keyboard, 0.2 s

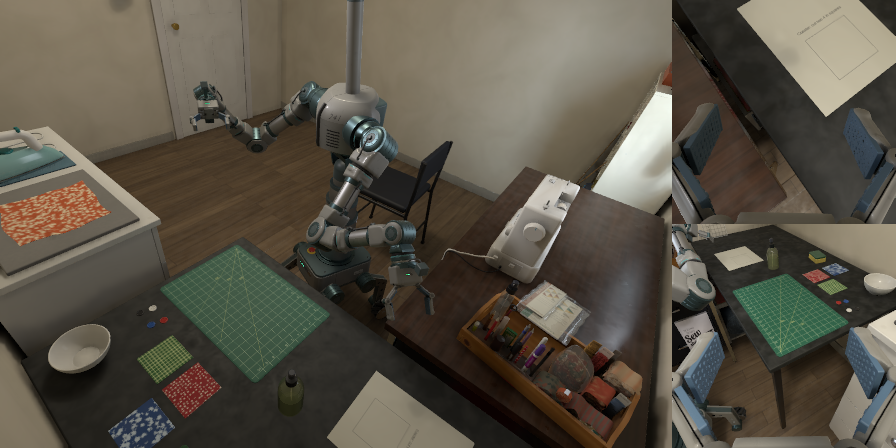R -381 545 1185, 34 21 -91, -94 0 -35, 96. L 266 726 565, 18 67 -72, -97 1 -23, 96. Base. Camera 864, 6 62 79, 99 -10 0

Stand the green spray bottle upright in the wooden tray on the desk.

L> a45 f7 s15 e1
